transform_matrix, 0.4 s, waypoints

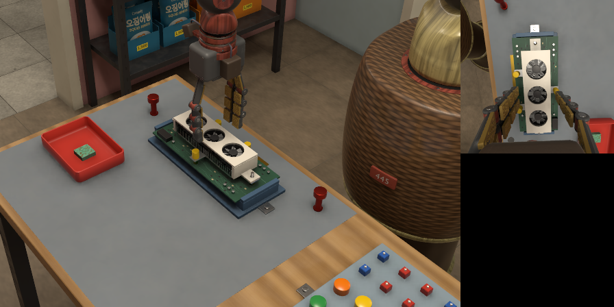R 419 -255 108, 0 0 -100, 100 -10 0, 73. Camera 1139 458 885, -56 -52 -64, -70 71 3
matrix: 0.095 0.995 0.004 0.419 0.995 -0.095 -0.001 -0.255 0.000 0.004 -1.000 0.108; gripper: 0.073

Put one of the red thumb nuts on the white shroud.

matrix: -0.254 0.967 0.001 0.385 0.967 0.254 -0.002 -0.119 -0.002 0.001 -1.000 0.123; gripper: 0.042
